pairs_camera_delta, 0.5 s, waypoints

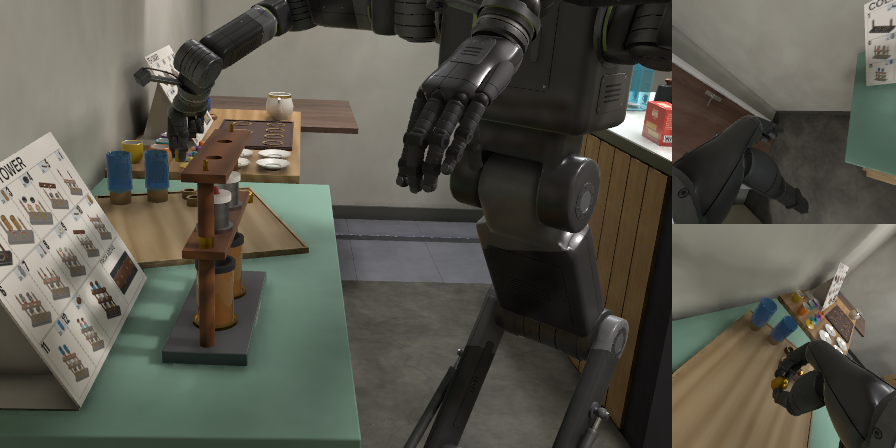R -324 -149 1539, -5 95 32, -39 -31 87, 13, tips 15 33 124, 24 60 125, 6 61 125, -10 42 56, -22 41 51. L 113 -59 775, -4 95 31, 69 -20 70, 96, tips 15 12 123, 21 -106 124, 4 -106 125, -13 -107 122, -28 -104 102. Base. Camera 528, 4 -95 -31

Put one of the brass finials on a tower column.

R: position x=+30 y=-23 z=-121 rotation rx=+0.3 ry=-14.4 rz=-5.0 grip=-13 thumb thumb_x=+1 thumb_y=+14 thumb_z=-4 index index_x=-2 index_y=-8 index_z=-3 middle middle_x=+0 middle_y=-6 middle_z=-3 ring ring_x=+0 ring_y=+2 ring_z=-1 little little_x=+0 little_y=+0 little_z=+0 | L: position x=+0 y=+0 z=+0 | base forward=+0 left=+0 turn_left=+0.0
